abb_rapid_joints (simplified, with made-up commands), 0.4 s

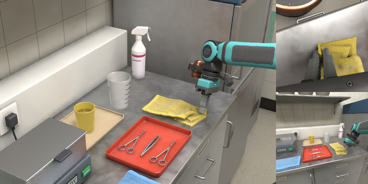R joints 24 -20 127 18 82 -24, 406 -76 26, 0 34 -94, 8 94 34, 7. Camera -27 1155 829, 44 -75 -49, -86 -51 1
MoveAbsJ [23.9,-20.0,127.1,18.4,81.9,-23.6], v10, fine, tool0;
g_MoveTo 7.0;

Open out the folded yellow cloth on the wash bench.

MoveAbsJ [23.8,-20.4,127.1,17.5,81.7,-39.6], v10, fine, tool0;
g_MoveTo 6.5;
